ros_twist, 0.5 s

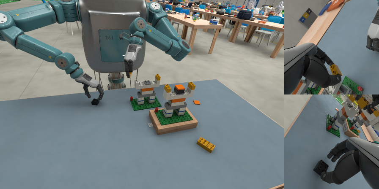R 359 -162 49, 0 0 -100, 42 91 0, 40, tips 15 19 124, 24 74 125, 6 74 125. L 395 23 189, 0 0 -100, -91 42 0, 15, tips 15 -26 124, 16 -67 126, 7 -45 62. Base. Camera 1036 -114 524, -78 25 -57, 27 96 6

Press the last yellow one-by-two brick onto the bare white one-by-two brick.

right_twist: {linear: {x: 0.000, y: 0.000, z: 0.000}, angular: {x: 0.00, y: 0.00, z: 0.00}}
right_gripper: {position: 0.041}
right_thumb: {thumb_x: 0.000, thumb_y: 0.000, thumb_z: 0.000}
right_index: {index_x: 0.000, index_y: 0.000, index_z: 0.000}
right_middle: {middle_x: 0.000, middle_y: 0.000, middle_z: 0.000}
left_twist: {linear: {x: 0.089, y: 0.092, z: 0.046}, angular: {x: -0.01, y: 0.01, z: 0.67}}
left_gripper: {position: 0.000}
left_thumb: {thumb_x: 0.000, thumb_y: 0.000, thumb_z: 0.000}
left_index: {index_x: 0.000, index_y: 0.000, index_z: 0.000}
left_middle: {middle_x: 0.000, middle_y: 0.000, middle_z: 0.000}
cmd_vel: {linear: {x: 0.000, y: 0.000}, angular: {z: 0.000}}
